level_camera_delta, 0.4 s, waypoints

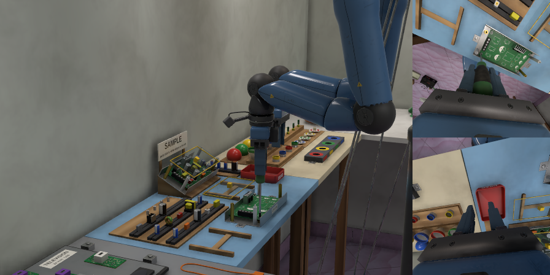R 240 525 2023, 0 100 0, -42 0 -91, 32. L 145 491 1607, 1 100 0, 17 -1 99, 31. Base. Camera 650, 0 24 97, 100 1 0

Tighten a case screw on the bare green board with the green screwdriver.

R500500500 L500497500500466500469 B500500500
